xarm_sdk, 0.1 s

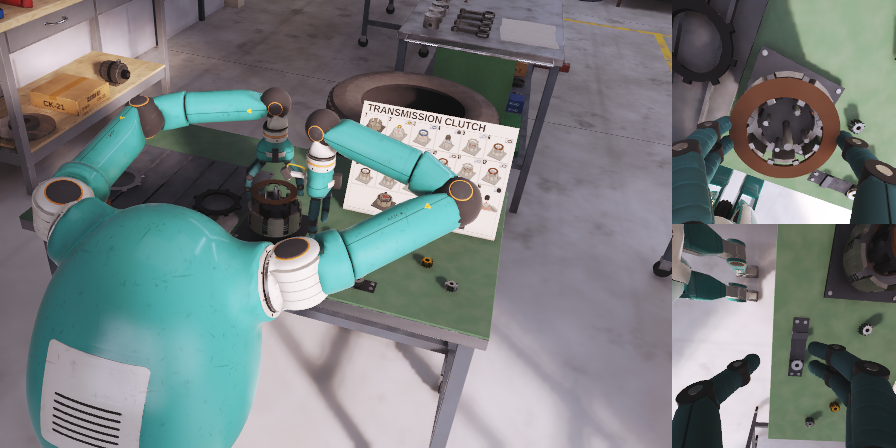R 350 -182 170, 1 0 -100, 99 13 1, 52, tips 0 -35 145, 12 34 146, -12 35 147. L 521 -17 117, -1 -1 -100, 39 -92 1, 110, tips 0 65 146, 12 -62 147, -12 -62 147. Base. Camera -718 -490 945, 80 20 -57, 29 -95 8
right.set_servo_cartesian([350.4, -182.2, 170.2, 179.5, 0.1, 97.7])
right.set_gripper_position(351)
right.move_thumb(0.0, -35.0, 145.3)
right.move_index(11.5, 34.0, 146.4)
right.move_middle(-11.5, 34.5, 146.9)
left.set_servo_cartesian([521.2, -16.6, 116.5, 179.5, 0.7, 23.2])
left.set_gripper_position(744)
left.move_thumb(0.0, 65.5, 146.0)
left.move_index(11.5, -62.3, 146.8)
left.move_middle(-11.5, -61.6, 146.8)
base.move(0.0, 0.0, 0.0)

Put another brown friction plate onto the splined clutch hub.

right.set_servo_cartesian([350.3, -182.6, 170.2, 179.5, 0.1, 97.7])
right.move_thumb(0.0, -34.7, 145.2)
right.move_index(11.5, 34.9, 146.5)
right.move_middle(-11.5, 34.6, 147.3)
left.set_servo_cartesian([521.0, -16.6, 112.1, 179.3, 0.5, 23.2])
left.set_gripper_position(644)
left.move_thumb(0.0, 51.6, 148.5)
left.move_index(11.5, -50.4, 148.5)
left.move_middle(-11.5, -49.8, 148.4)
base.move(0.1, 0.1, 0.0)
